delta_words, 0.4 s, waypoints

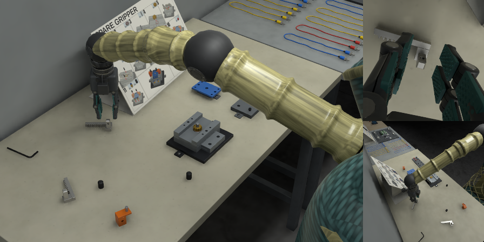R -230 1096 1412, 0 100 0, 100 0 0, 37. Base. Camera 1164, 0 63 78, 100 0 0

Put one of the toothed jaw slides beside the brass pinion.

R right 2 down 32
